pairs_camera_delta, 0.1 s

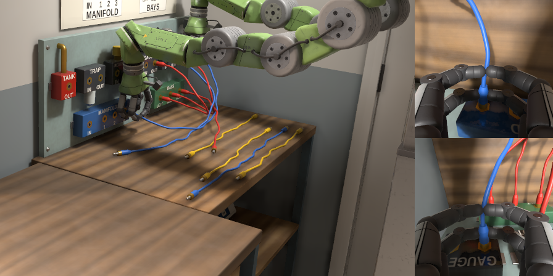R -42 -268 2051, -8 94 32, -48 24 -84, 0, tips 18 -8 129, 18 7 129, -18 11 129, -18 -12 129. L -213 -61 1785, -1 87 50, -45 44 -78, 0, tips 19 9 131, 18 -6 130, -18 -12 129, -18 11 129. Base. Camera 589, 9 -94 -32

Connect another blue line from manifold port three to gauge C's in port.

R: position x=-2 y=+0 z=+1 rotation rx=-0.2 ry=+0.0 rz=-0.3 thumb thumb_x=+0 thumb_y=+18 thumb_z=-14 index index_x=+0 index_y=-28 index_z=-23 middle middle_x=+0 middle_y=-27 middle_z=-20 ring ring_x=+0 ring_y=+27 ring_z=-20 | L: position x=-2 y=-1 z=+1 rotation rx=+0.0 ry=+0.1 rz=-0.1 thumb thumb_x=+0 thumb_y=-19 thumb_z=-16 index index_x=+0 index_y=+27 index_z=-24 middle middle_x=+0 middle_y=+28 middle_z=-21 ring ring_x=+0 ring_y=-27 ring_z=-21
